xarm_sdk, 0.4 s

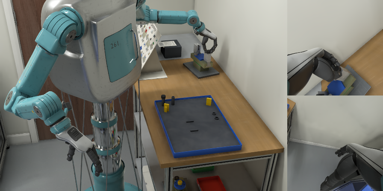R 287 -482 1093, 0 0 -100, 100 0 0, 96, tips 15 -12 123, 21 106 124, 4 106 125. L 234 695 1008, -1 0 -100, -74 -67 1, 14, tips 16 -32 124, 24 -61 125, 6 -61 125. Base. Camera 910 -1150 1888, -44 73 -52, 86 51 -1
right.set_servo_cartesian([286.7, -481.9, 1093.4, 180.0, 0.0, 90.0])
right.set_gripper_position(850)
right.move_thumb(15.0, -12.0, 123.1)
right.move_index(21.2, 105.6, 124.3)
right.move_middle(4.0, 106.3, 125.3)
left.set_servo_cartesian([234.4, 694.7, 1008.5, 179.6, 0.4, -47.6])
left.set_gripper_position(128)
left.move_thumb(15.6, -31.8, 124.1)
left.move_index(24.0, -61.2, 125.1)
left.move_middle(5.6, -61.2, 125.0)
base.move(0.0, 0.0, 0.0)

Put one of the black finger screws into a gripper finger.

right.set_servo_cartesian([286.7, -482.1, 1093.3, 180.0, 0.0, 90.0])
left.set_servo_cartesian([233.9, 697.1, 1010.5, 179.7, 0.0, -86.6])
left.set_gripper_position(0)
left.move_thumb(15.6, -47.3, 119.6)
left.move_index(22.0, -53.2, 123.1)
left.move_middle(5.5, -52.7, 121.4)
